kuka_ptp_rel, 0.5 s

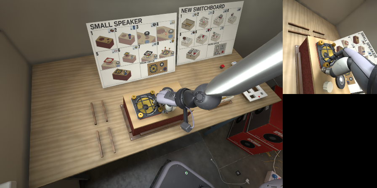R joints 149 9 12 131 40 22 -43, 452 -108 144, -1 -1 -100, 100 2 -1, 10, tips 13 23 104, 13 54 105, 5 36 55, -8 35 48. Torso joints 803. Base. Camera 416 149 630, 23 -47 -85, -82 -57 9

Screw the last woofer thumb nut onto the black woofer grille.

PTP_REL {A1 -9.13, A2 19.67, A3 6.01, A4 -17.84, A5 -32.10, A6 -42.45, A7 -31.80}
GRIP(11.7)
SET_thumb({thumb_x -1.1, thumb_y -1.0, thumb_z -0.1})
SET_index({index_x 0.2, index_y 1.7, index_z -0.1})
SET_middle({middle_x 0.0, middle_y -0.2, middle_z 6.0})
SET_ring({ring_x 0.0, ring_y -1.3, ring_z 5.4})
